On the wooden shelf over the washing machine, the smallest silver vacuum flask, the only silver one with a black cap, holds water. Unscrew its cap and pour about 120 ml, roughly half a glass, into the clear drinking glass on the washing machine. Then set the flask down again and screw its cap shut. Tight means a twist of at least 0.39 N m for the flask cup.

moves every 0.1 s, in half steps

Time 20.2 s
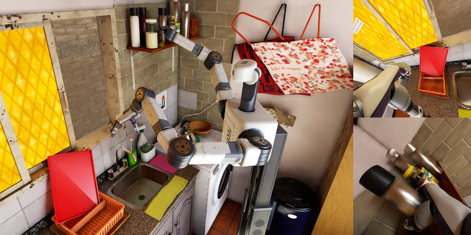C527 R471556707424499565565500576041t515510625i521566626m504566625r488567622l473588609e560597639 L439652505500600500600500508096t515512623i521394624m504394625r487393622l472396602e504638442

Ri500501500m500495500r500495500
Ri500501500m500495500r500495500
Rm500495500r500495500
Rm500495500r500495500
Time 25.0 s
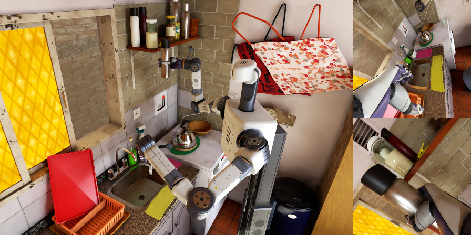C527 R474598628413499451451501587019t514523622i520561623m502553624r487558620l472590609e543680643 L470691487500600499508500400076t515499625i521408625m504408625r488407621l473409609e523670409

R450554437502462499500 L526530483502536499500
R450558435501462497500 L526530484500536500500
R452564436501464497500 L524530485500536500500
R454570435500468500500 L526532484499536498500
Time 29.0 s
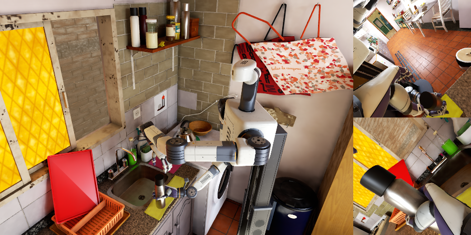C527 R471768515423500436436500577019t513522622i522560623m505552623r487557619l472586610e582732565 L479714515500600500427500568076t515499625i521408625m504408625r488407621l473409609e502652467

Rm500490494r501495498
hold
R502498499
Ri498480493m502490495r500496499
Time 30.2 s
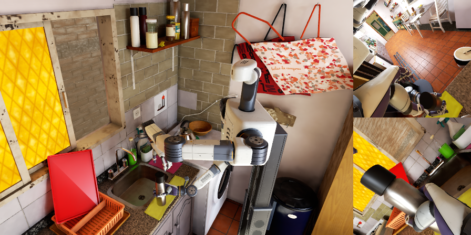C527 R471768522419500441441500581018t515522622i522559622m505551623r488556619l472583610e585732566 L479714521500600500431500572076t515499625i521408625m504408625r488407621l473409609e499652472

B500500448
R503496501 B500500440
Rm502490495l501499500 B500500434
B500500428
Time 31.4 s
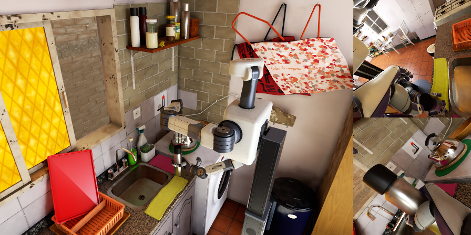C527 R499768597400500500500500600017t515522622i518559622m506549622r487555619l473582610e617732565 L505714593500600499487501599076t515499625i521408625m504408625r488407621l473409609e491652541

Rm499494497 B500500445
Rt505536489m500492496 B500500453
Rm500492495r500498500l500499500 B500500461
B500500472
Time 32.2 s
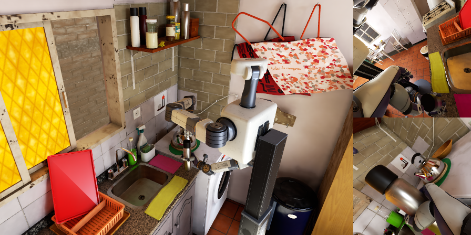C527 R514768613402500517517500598017t515522622i516559622m504549621r488554619l473580610e625732562 L519714608500600500505500600076t515499625i521408625m504408625r488407621l473409609e497652560

hold
Rt504536489i504479492l500499500
hold
hold
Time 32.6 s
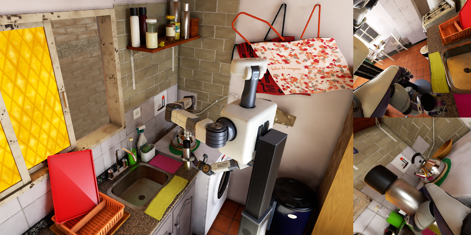C527 R514768613402500517517500598017t514522622i517559622m504549621r488554619l473579610e625732562 L519714608500600500505500600076t515499625i521408625m504408625r488407621l473409609e497652559

hold
L502502499
R501496502504500501500 L506518504t500497500i500501500m500501500
R505496507508500506500e497502527 L510538511t500493500i500504500m500502500r500501500l499497499
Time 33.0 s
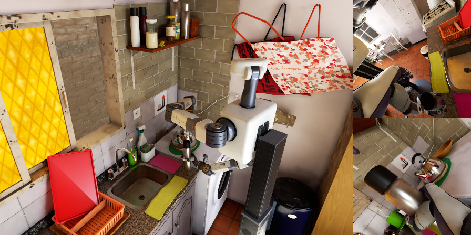C527 R514768613402499517517498598017t514522622i517559622m504549621r488554620l473579610e625732562 L519715608500600500505500600075t515498625i521408625m504408625r488407621l473409609e498653560

R506494511511500507500e495504534 L514552516t500498500i500501500m500501500
R506496511510500505500e494504525 L515558518t500502500
R502496506506500504500e494502513 L513558512
Re497500503 L508552506e523544505
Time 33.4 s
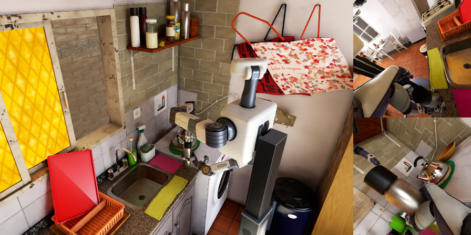C527 R515767615402492517518493598017t514522622i517559622m504549621r488554620l473579610e623732568 L522727612500600499505501600073t515497625i521409625m504409625r488408621l473408608e504660563

R499496498 L503548503
L502546499
L502542499
L502538499
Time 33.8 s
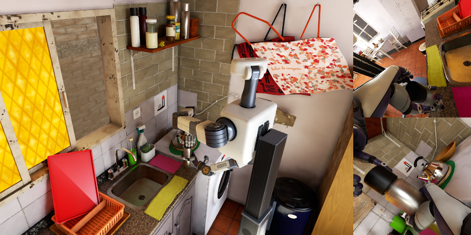C527 R515767615402492517518493598017t514522622i517559622m504549621r488554620l473579610e623732568 L523737612500600499505501600073t515497625i521409625m504409625r488408621l473408608e508668563

Rt504536489i503478491r500499500l500499500 L502524499
hold
hold
Lt500496500i500505500m500505500r500505500l500505501
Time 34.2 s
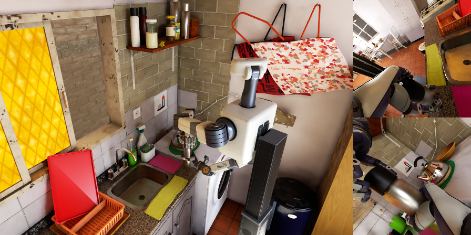C527 R515767615402492517518493598017t513522622i517559622m504549621r488555620l472578610e623732568 L523741612500600500505500600073t515497625i521409625m504409625r488408621l473408608e509669564

hold
Li500504500m500505500r500505500l500504500
Lt500497500i500505500m500505500r500505500l499500499
Lt500497500m500505500r500505500l499498499
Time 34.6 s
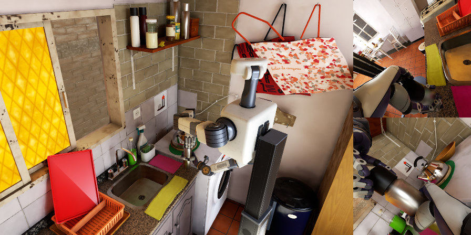C527 R515767615402492517518493598017t513522622i517559622m504549621r488555620l472578610e623732568 L523740612500600500505500600063t515493625i521415625m504415625r488414621l474417611e509669563

Lt500497500i500505500m500505500r500505500l499497498
Lt500496500i500505500m500505500r500505500l499497498
Lt500496500i500505500m500505500r500505500l499497498
Lt500496500i500505500m500505500r500505500l499492498
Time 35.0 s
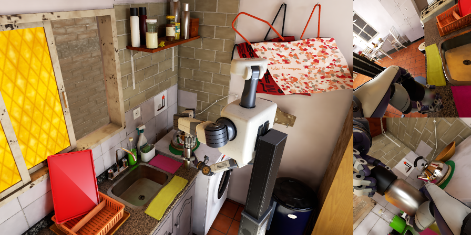C527 R515767615402492517518493598017t513522622i517559622m504549621r488555620l472578610e623732568 L523740612500600500505500600054t515490625i521421625m504421625r488420621l473418611e509669563

Lt500496500i500505500m500505500r500505500
R499498498501500497500 Lt499500500i500501500m500501500r500506500
Lt501482498i500508499m500504499
Lt502464491i500517496m500509497l500501500
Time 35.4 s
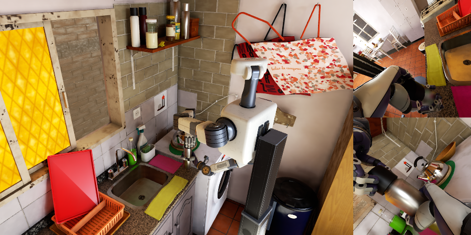C527 R515767615402492517518492598017t513522622i517559622m504549621r488555620l472578610e623732568 L523740612500600500505500600049t515487625i521424626m504423626r488428622l472410609e509669563

Lt504453484i499525493m500514496l500502501
L500498500500498500500i499526493m500515495l500502501
L500498500500484500500t504455483i499529492m501519495r500503500l500502501
L501500497500468500500l500501500
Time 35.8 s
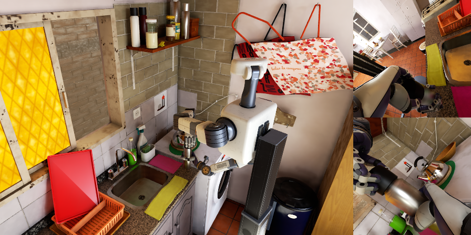C527 R515767615402492517518492598017t513522622i517559622m504549621r488555620l472578610e623732568 L523740612500600500500500600045t515483624i521424626m504422626r488429622l472412610e509669563

L501500497500452500500i499530491r500503500
L501500496500438500500t508454483i499529492m500520494r500507498
R500498500 L501498496500422500500t513454483i498527492l500501500e464512475
L499498498502408499500t518453482i497525492
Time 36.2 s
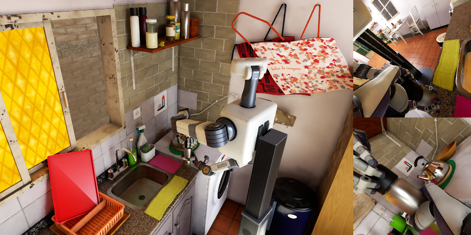C527 R515767615402492516516493598014t514523622i517557621m504547621r488555620l472578610e624732569 L523741611500600499459501591044t503484623i524428625m506422626r487428622l472413610e504672560

Rt505533490i502479491r500497499l501499500 L499498498503398501500t522453482
L499498498503390501500e422522428
R501498496i501481492l500499500 L499498498502384499500t520453481r501506499l500501500
Ri498484494 L499500496502386499500t509454482i498529491e420522405
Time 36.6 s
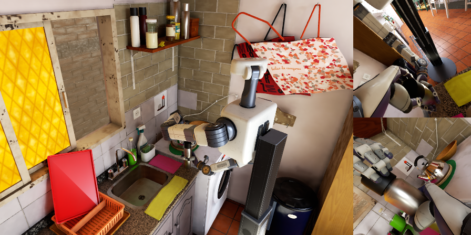C527 R515767615402493516516493598013t515523622i521556621m505547620r487554620l473578609e623732569 L523740611500600499407500537045t521483624i521423626m504424625r488434620l472414610e490677547

L499502496501388502500t503454482i499531491m500518495
Rt504534490i500482493 L499502496501390502500
L499500496501398502500t500454482l500501500e450500416
L501502496501404504500
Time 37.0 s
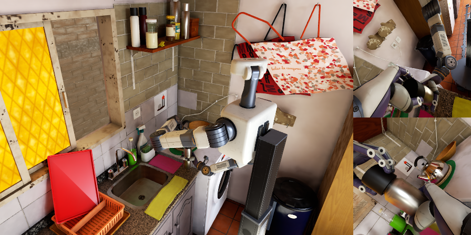C527 R514767615402492517517493598014t515523622i521557621m504547620r487554620l473578610e623732568 L524740611501600499408501461044t522483624i522424626m503425625r488435620l472415610e478680528

L501502496499412504500t499454482
L499502496499418503500e482500462
R503500503 L499504498499422503500
L501504497498420505500
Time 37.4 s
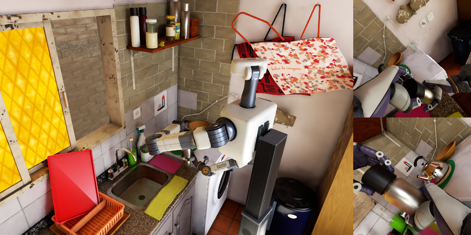C527 R515767615402492517518493598014t515523622i521557621m504547620r487553620l473578610e623732568 L524740611502600501448502415044t520484625i522424626m503424625r488434621l472416610e473680519

L503502497498418505500t500454482i498530491m502517495r500502500l500501500
L502502499497412503500
L502502499497402503500
R501498502 L502502499495394504500t499454482r500499500
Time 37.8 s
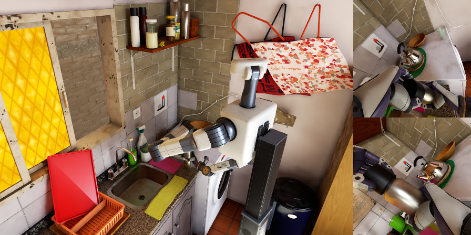C527 R515768615402492517518493598013t515523622i521557621m504547620r487553620l473578610e623732568 L524740612501600502509501400045t519484625i520424625m504424625r487434621l472417610e478690518

R501500502 L503500501494390502500
Rt502534490i499483493m500496498 L503500501496388501500e576548567
R501500502 L501500502496390501500r501504499
R501500502 L501500502496396501500
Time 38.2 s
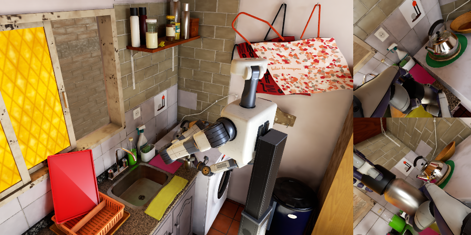C527 R515768615402493517518493598013t515523622i521556621m504547620r487553620l473578610e623732568 L524740612501600502571501430045t516484624i520424625m504423625r487432621l472417610e493701529

L502498499496412501500e576522560
R502500499 L504498499496430501500e539486558
L504498499496440499500e495430572
L500498500497434499500e477386586
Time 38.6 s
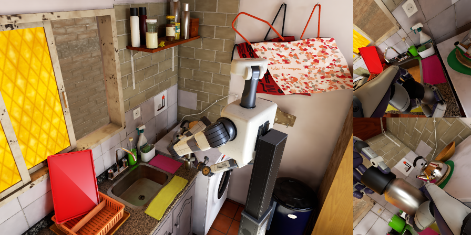C527 R515768615402493517518492598013t514523622i521556621m504547620r487553620l472578609e623732568 L524741612500600501599500483045t516484624i520424625m504423625r487432622l472417610e501698541

L496496499498416501500e493376589
R497498499 L496496499498410501500e517404574
R500498500 L498494501497424499500e524440551
Rt504534490l499499500 L502496499497450499500e520470527
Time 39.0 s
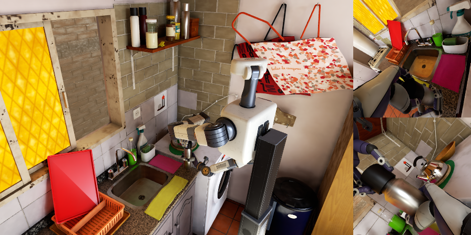C527 R515769615402492517518492598013t514523622i521556621m504547620r487554620l472578609e622732568 L523741613499600501592500540045t515484624i520424625m504423625r487432621l472417610e503678556

L501498497500474500500
hold
L499500498499500498500
hold
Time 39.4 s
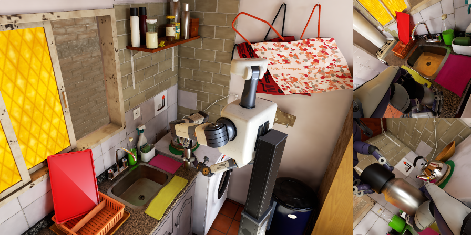C527 R515769615402492517518492598013t514523622i521556621m504547620r487554620l472578609e622732569 L523740612500600500584500555045t515484624i520424625m504423625r487432621l472417610e504677558

hold
L501478497e492474507
L501456497e484452510
L499442498e485444512
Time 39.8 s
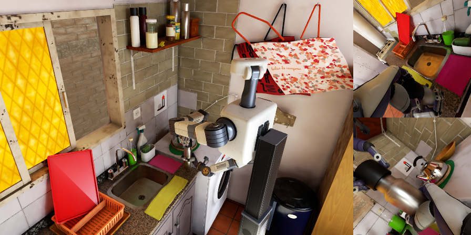C527 R515769615402492517518492598013t514523622i521556621m504547620r487554620l472578609e622732568 L523736613500600500584500555045t515484624i520424625m504423625r487432621l472417610e502672559

R504498501497502499500 L499442496e486444509
R520496514492504501500 L499442496e488442508
R542494530484508503500 L501450496e492450507
R563492548477514506500 L501468497e495468504
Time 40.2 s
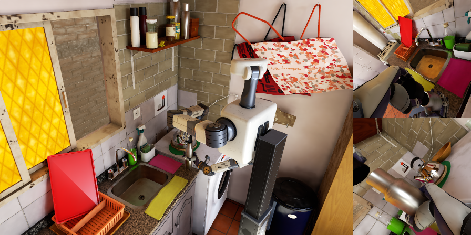C527 R519768619403492521521498598013t514523622i521556621m504547620r487554620l472578609e626732568 L523724612500600500584500555045t515484624i520424625m504423625r487432621l472417610e499661560

R577492556469516509500
R583492562468518511500t505540485i499482495m501493499r501498500l501497500 L502498499
R582492560468518511500 L502498499
R580492561469518509500
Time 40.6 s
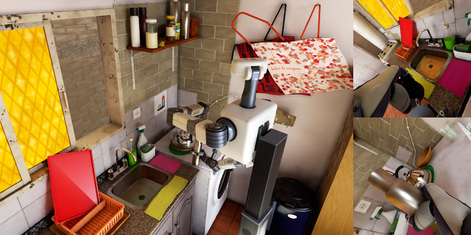C527 R536767632407490535532522592014t514524621i517559623m503548623r488554620l472576609e637732563 L523723612500600500584500555045t515484624i520424625m504423625r487432621l472417610e499659560

R581492563467516509500i503478492m502491496r500497499l501498500e549490496
R581496563466514512500e561488523
R579502562466512512500e561486536
R580506565466510512500t505541484i502478492l500498500e556486527
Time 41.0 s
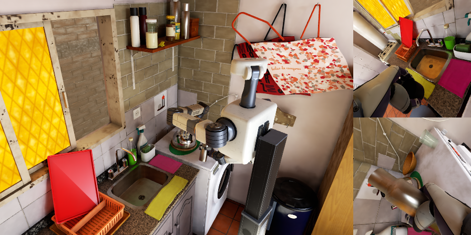C527 R551767644411491545537543582014t514523621i518558623m503547623r488552620l473574609e650729566 L523723612500600500584500555045t515484624i520424625m504423625r487432621l472417610e499659560

R577510562467506514500
R574514561465504514500
R574518559465502514500
R572518560465502516500e557474561
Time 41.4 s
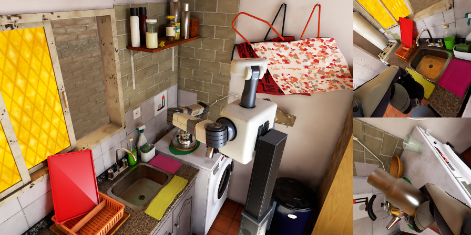C527 R569770659414494551533569565014t514523621i519558623m503547623r488552620l473574609e659726571 L523723612500600500584500555045t515484624i520424625m504423625r487432621l472417610e499659560

R572520562467502514500e562464576
R563518552470500512500e553462575
R547514539476500510500e543466561
R526506521e527478541
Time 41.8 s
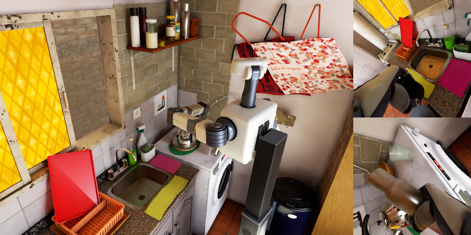C527 R582774671415495552525584549014t515523621i519558623m503547623r488552620l473574609e669720583 L523723612500600500584500555045t515484624i520424625m504423625r487432621l472417610e499659560

R508500506494500500500e512488523 Lt502454482i500529491r501505499
Re506494513
Re506494511
Re506494511
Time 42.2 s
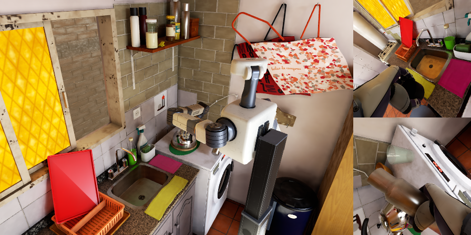C527 R583775671415496552525585547014t515523621i519558623m503547623r488552620l473574609e670719585 L523723612500600500584500555045t514484624i522425625m504423625r488432622l472417610e499659560

Re506494511
Re506496511
Re506496511
Re505494509
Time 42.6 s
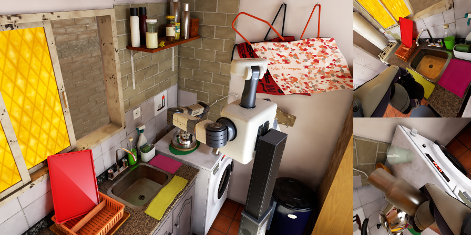C527 R583775671415496552525585547014t515523621i519558623m503547623r488552620l473574609e670719585 L523723612500600500584500555045t514484624i522425625m504423625r488432622l472417610e499659560

Re503494509
Re503494509
Re506496511
Re506496511
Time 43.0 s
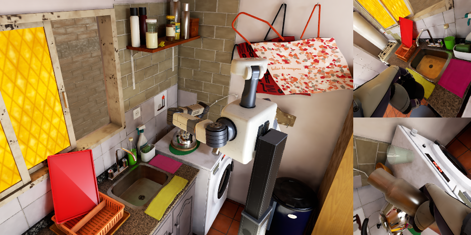C527 R583775671415496552525585547014t515523621i519558623m503547623r488552620l473574609e670719585 L523723612500600500584500555045t514484624i522425625m504423625r488432622l472417610e499659560

Re506496511 L499498498t505453483i498528492
Re503494509
Re503494509
Re504494511
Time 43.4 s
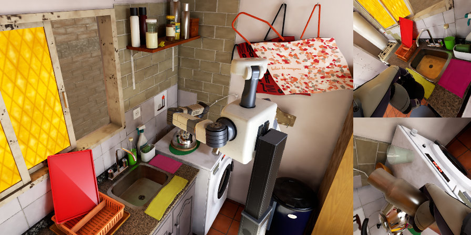C527 R583774671415496552525585547014t515523621i519558623m503547623r488552620l473574609e670719585 L523723612500600500584500555045t514484624i522425625m504423625r488432622l472417610e499659560

Re506496511
R500498500496500499500e508494516 Lt505453482r501503499
R502500499491500503500e513488525
R503504503487500505500e514482535
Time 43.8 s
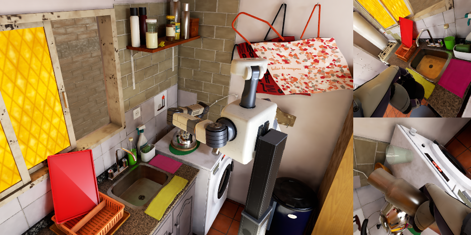C527 R583775671415496552524586545014t515523621i519558623m503547623r488552620l473574609e671718586 L523723612500600500584500555045t515484624i522425625m504424625r488432622l472417610e499659560

R505506509483500506500e514478542 Lr500505499
R509506514482500508500e515476548
R510506518482500508500e517472554
R512502521481498507500e515468556 Lt504456484i498526492m500517495r501503499
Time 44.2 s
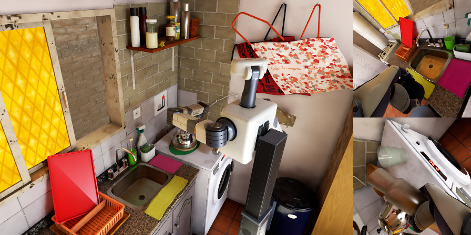C527 R585777674415497553518592534014t515523621i519558623m503547623r488552620l473574609e673714594 L523723612500600500584500555045t515484624i522425625m504424625r488432622l472417610e499659560

R512494523483498506500e518462557 Lt503463489i498522494m500515496r501501499
R514490521485500505500e517462555 Lt503466490i498521495m500514496
R510488518489500504500e515464550 Li499521495r501502499
R509488514489498504500m502491496l500498500e513468542
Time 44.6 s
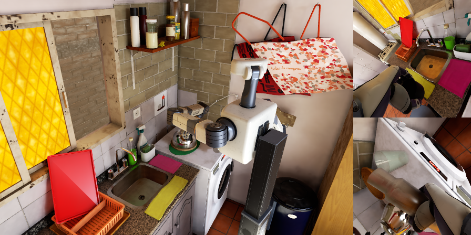C527 R587776679415498553513596525014t515523621i519558623m503547623r488552620l473574609e676708603 L523723612500600500584500555045t516485624i520424625m503424625r488432621l472417610e499659560

R508488510491498503500e510470535
R504488505492500501500e509474531
R500488500492500501500e507476527 Lt501465491r500501500
R499490498492500503500e506480523
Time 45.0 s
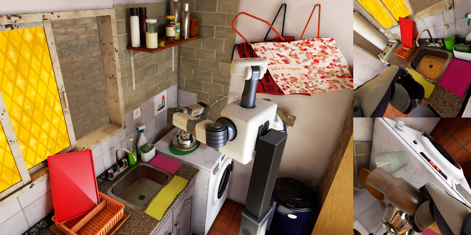C527 R588774680415499553510598519014t515523621i520557623m507547623r488553620l473573609e678704608 L523723612500600500584500555046t516485624i520424625m503424625r488433621l472417610e499659560

R501492497494500502500e505480521
R501492497496500499500e505482520
R499492498496500499500e502484518
R500492500496500501500e502484518
